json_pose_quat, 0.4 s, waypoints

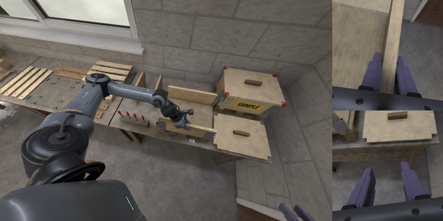R 487 -341 317, 50 50 -71, 71 -71 0, 44. L 478 159 208, 38 -51 -77, -80 -59 0, 22. Base. Head 50 60. Camera 203 51 864, 32 38 -87, 77 -64 0
{"right": {"position": [0.487, -0.341, 0.317], "rotation": [0.144, -0.854, -0.353, -0.353], "gripper": 0.044}, "left": {"position": [0.478, 0.159, 0.208], "rotation": [0.151, 0.841, -0.425, 0.300], "gripper": 0.022}, "base": [0.000, 0.000, 0.000], "head": [0.871, 1.048]}

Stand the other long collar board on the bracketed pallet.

{"right": {"position": [0.488, -0.341, 0.317]}, "left": {"position": [0.479, 0.160, 0.204], "rotation": [0.150, 0.841, -0.424, 0.299], "gripper": 0.044}, "head": [0.870, 1.048]}
